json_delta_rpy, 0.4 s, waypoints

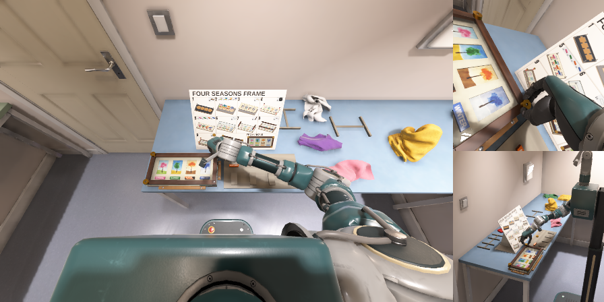R 451 53 834, 2 -1 -100, 85 53 1, 16, tips 16 32 124, 24 62 125, 6 63 125, -10 40 61, -21 39 55. Base. Head 0 62. Camera 117 -3 1495, 47 0 -88, 0 -100 0

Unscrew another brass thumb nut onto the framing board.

{"arm": {"position": {"x": -0.9, "y": -2.4, "z": -1.3}, "rotation": {"roll": 0.0, "pitch": 0.6, "yaw": 42.6}, "grip": 0.02, "thumb": {"thumb_x": -1.8, "thumb_y": 2.9, "thumb_z": -1.0}, "index": {"index_x": -1.0, "index_y": -3.1, "index_z": -1.0}, "middle": {"middle_x": 0.1, "middle_y": -3.2, "middle_z": -0.8}, "ring": {"ring_x": 0.0, "ring_y": 0.6, "ring_z": -2.3}, "little": {"little_x": -0.4, "little_y": 1.1, "little_z": -2.8}}, "base": {"forward": 0.0, "left": -0.1, "turn_left": 0.0}}
